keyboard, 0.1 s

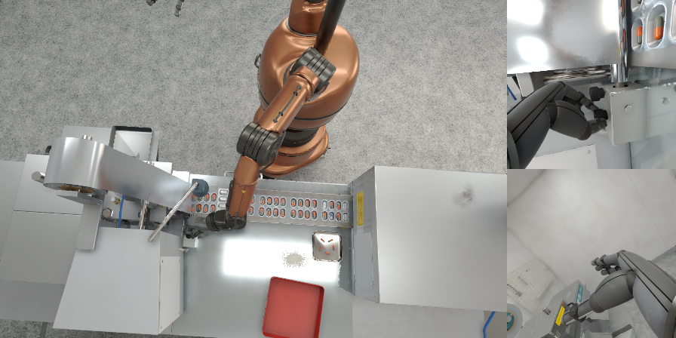R -245 801 697, -52 2 -85, -85 -1 52, 81, tips 13 -10 103, 18 89 104, 3 90 105, -11 90 102. L -206 1205 79, -42 71 -57, 89 19 -42, 6, tips 13 -26 104, 13 -52 105, 5 -37 55, -9 -34 50. Camera 1275, 2 97 26, 100 -2 0

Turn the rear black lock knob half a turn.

L> q4 x6 middle 0 -1 -1 ring 0 0 -1
